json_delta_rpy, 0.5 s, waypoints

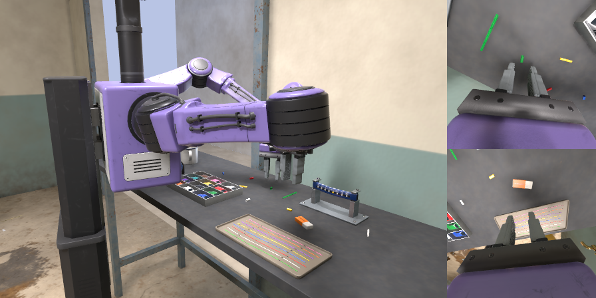R 420 -220 152, 0 1 -100, 21 -98 0, 30. L 548 66 52, 0 0 -100, -69 72 0, 30. Base. Camera -86 -891 434, 40 88 -24, 91 -41 0

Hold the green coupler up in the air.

{"left": {"position": {"x": 1.1, "y": 0.1, "z": -9.3}, "rotation": {"roll": 0.0, "pitch": 0.0, "yaw": 0.5}, "grip": 0.19}, "base": {"forward": 0.1, "left": 0.0, "turn_left": 0.0}}
